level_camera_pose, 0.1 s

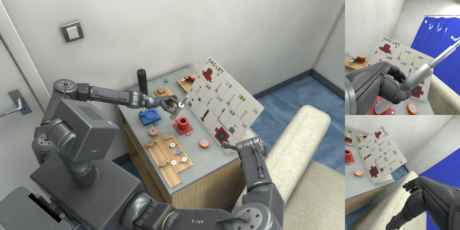R 260 819 494, 0 100 0, 56 0 83, 81, tips 13 -10 103, 18 89 104, 3 90 105, -11 90 102, -24 88 86. L 9 933 813, 75 40 -53, -60 8 -80, 22, tips 13 -23 104, 20 -57 106, 6 -57 105, -9 -36 47, -18 -35 43. Base. Camera 1865, -1 77 64, 100 1 0
R565705374500600500556500583081t500500500i500500500m500500500r500500500l500500500 L502733453575540447440508420022t500500500i500500500m500500500r500500500l500500500 B500500500

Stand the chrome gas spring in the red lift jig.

L507734460584518448447504415007t505472488i498516495m499514494r500501500
